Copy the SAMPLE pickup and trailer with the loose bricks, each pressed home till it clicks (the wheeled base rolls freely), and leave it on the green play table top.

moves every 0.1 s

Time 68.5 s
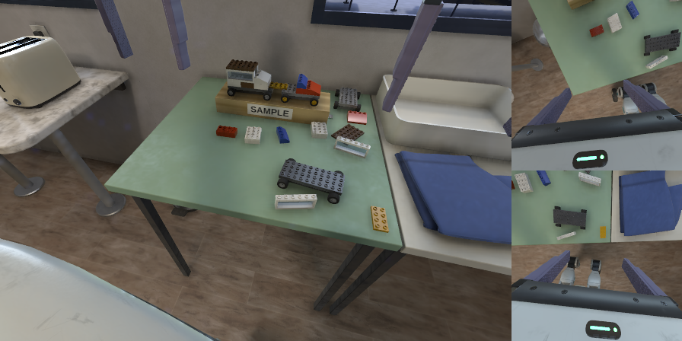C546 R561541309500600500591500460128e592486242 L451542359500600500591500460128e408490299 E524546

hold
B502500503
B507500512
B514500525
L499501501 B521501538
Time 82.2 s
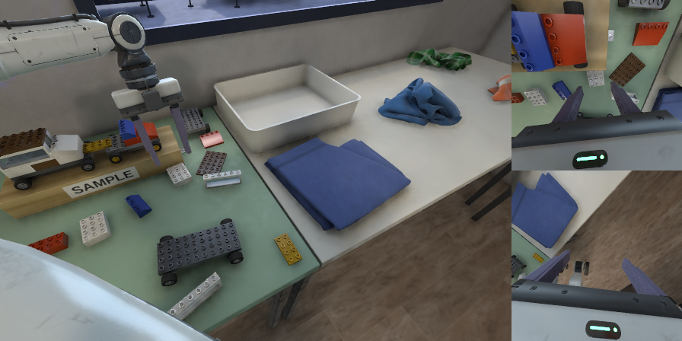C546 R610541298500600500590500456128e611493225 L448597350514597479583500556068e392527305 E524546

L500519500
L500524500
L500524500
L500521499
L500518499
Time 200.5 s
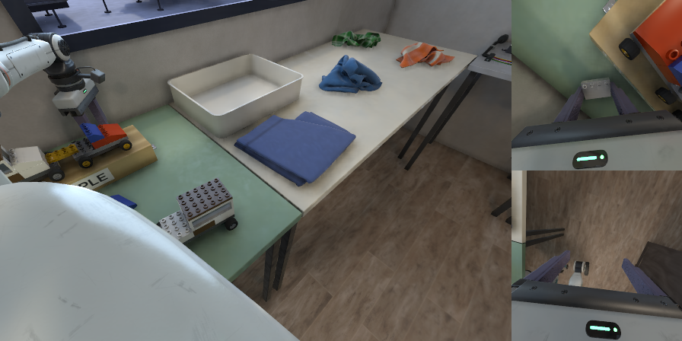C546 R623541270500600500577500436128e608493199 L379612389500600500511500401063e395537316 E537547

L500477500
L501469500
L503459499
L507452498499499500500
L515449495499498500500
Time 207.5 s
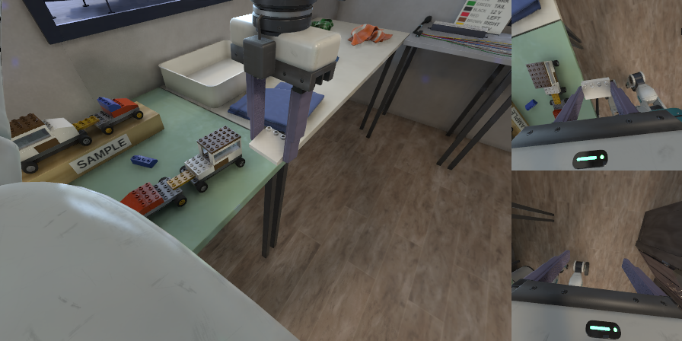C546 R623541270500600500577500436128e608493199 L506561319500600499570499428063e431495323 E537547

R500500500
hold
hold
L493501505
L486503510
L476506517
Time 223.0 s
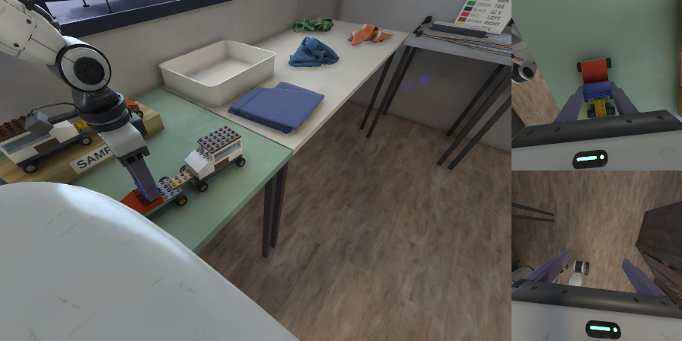C546 R623541270500600500577500436128e608493199 L438598327500600500431500572063e410474287 E537546

L499506499
L499505499
L500503500e504499504
L500502500e504498503
L500502501e503499503
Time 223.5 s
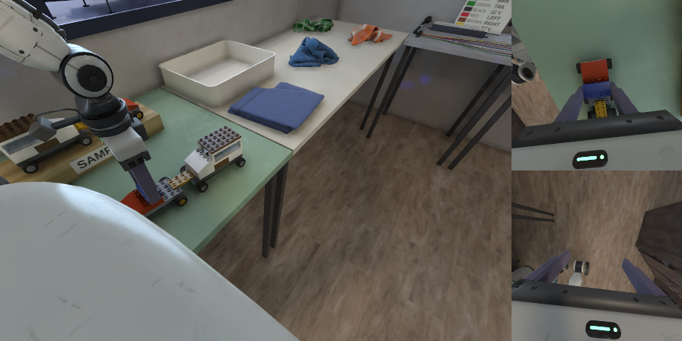C546 R623541270500600500577500436128e608493199 L438600327500600500431500573063e412474289 E537546

L499506500e504501506
L500509500e506502509
L499514499499500500500e507504514
L499518499498500500500e507506517
L499518499e504507515
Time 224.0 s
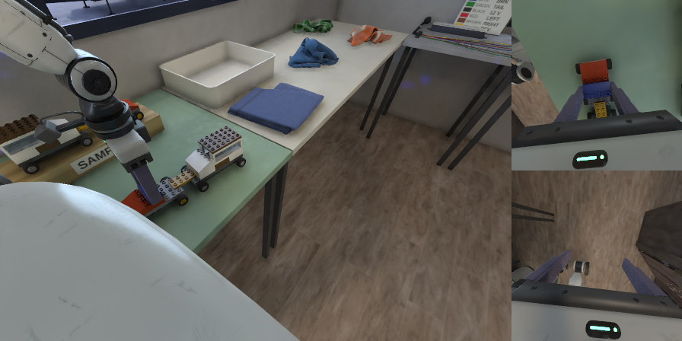C546 R623541270500600500577500436128e608494200 L438602328500600500431500573063e413474292 E537547

L498517498e504505512
L498512498e503503507
L498507497499500500500e502501503
L498504498e501500501
L499501499e500499500
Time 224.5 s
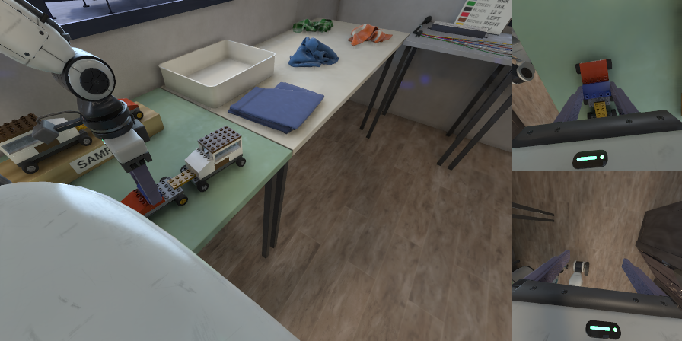C546 R623541270500600500577500436128e608493199 L438601327500600500431500573063e414473290 E537547

hold
hold
L499501499500500500500
hold
hold
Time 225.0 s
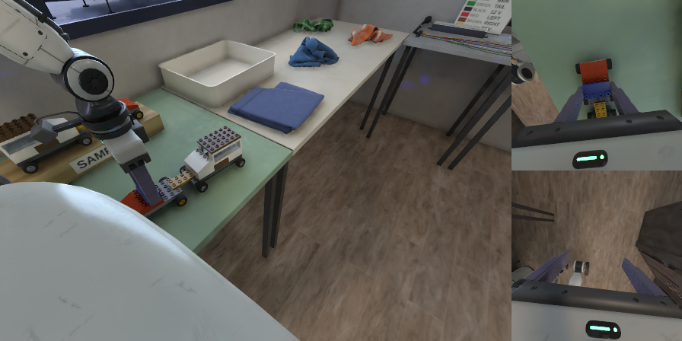C546 R623541270500600500577500436128e608493199 L438602327500600500431500573063e414473290 E537546

hold
hold
hold
L501501500500500500513
hold
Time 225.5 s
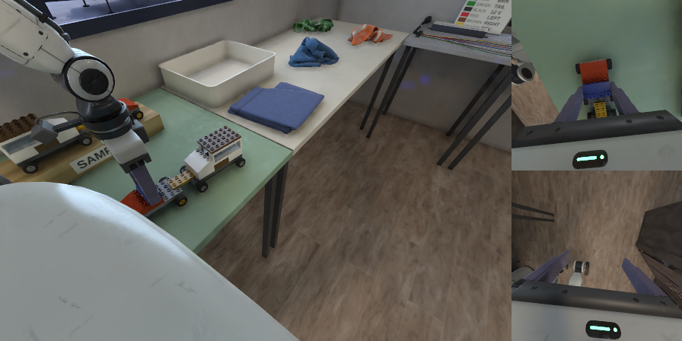C546 R623541270500600500577500436128e608493199 L438602327500600500431500573063e414473290 E537546

L500501500
hold
hold
hold
L500492500
L500483500
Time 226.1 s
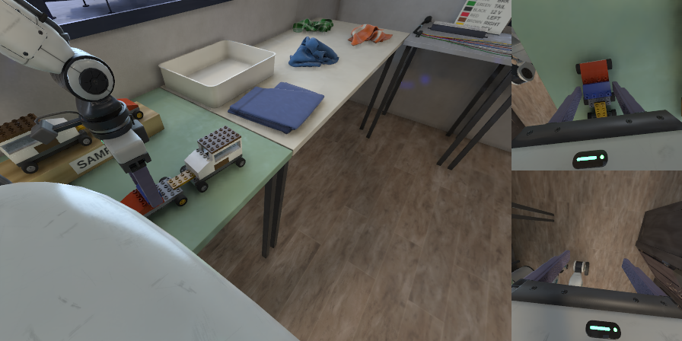C546 R623541270500600500577500436128e608493199 L438601327500600500431500573076e414473289 E537546

L500473500e482500475
L499465501500500500524e475504470
L495461504e476506470
L490463507e477510476
L484472512e474517486
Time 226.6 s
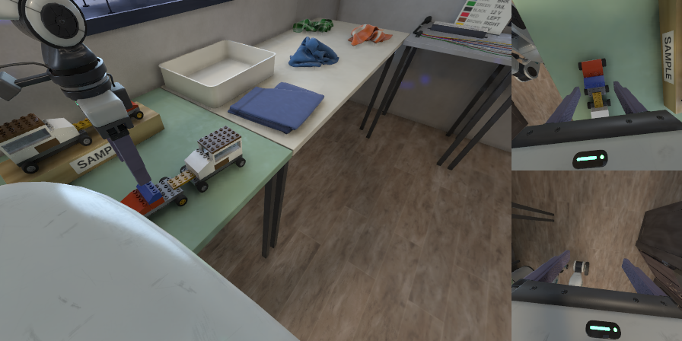C546 R623541270500600500577500436128e608493199 L436582328500600501432500573093e402475274 E537546

L480482515e474521496
L482492514e478521502
L487498510e484517504
L493500505e492510503
hold
